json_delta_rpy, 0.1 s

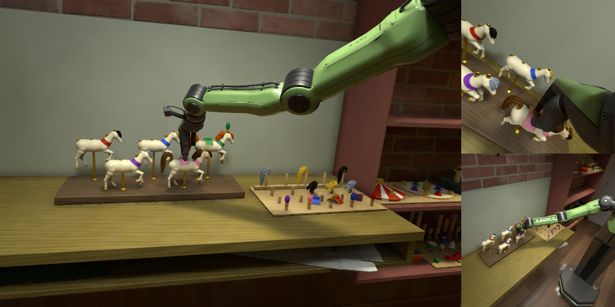R 477 -689 138, 0 -5 -100, 2 -100 5, 3, tips 14 34 125, 16 60 126, 6 44 68, -10 41 60. Base. Camera 590 330 412, -24 -94 -25, -97 23 7

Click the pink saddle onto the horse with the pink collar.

{"arm": {"grip": 0.05, "thumb": {"thumb_x": -0.4, "thumb_y": -7.2, "thumb_z": 1.6}, "index": {"index_x": -1.2, "index_y": 8.5, "index_z": 2.0}, "middle": {"middle_x": -0.3, "middle_y": 0.1, "middle_z": 0.9}, "ring": {"ring_x": 0.0, "ring_y": -0.4, "ring_z": 1.1}}}
